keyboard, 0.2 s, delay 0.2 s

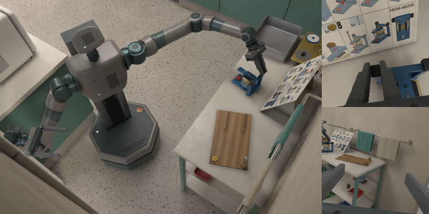R -607 1254 600, 99 8 -8, -8 -3 -100, 128. L 508 1409 1100, 42 79 -45, -73 0 -68, 20. Base. Camera 1551, -7 85 53, 100 8 0

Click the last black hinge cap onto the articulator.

R> a1 L> f5 x20
